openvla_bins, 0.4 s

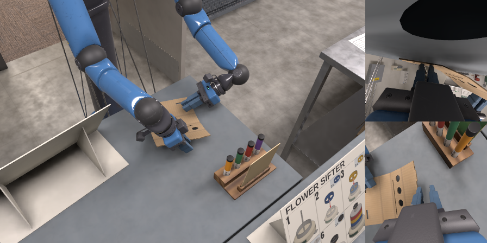R 12 75 1061, 46 45 76, 27 75 -61, 20. L 12 -58 1246, -84 49 23, 27 75 -61, 12. Base. Camera 1853, 2 -63 -78

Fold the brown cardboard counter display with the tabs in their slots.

120 74 114 116 132 126 111 128 128 128 128 128 128 32 128 128 128
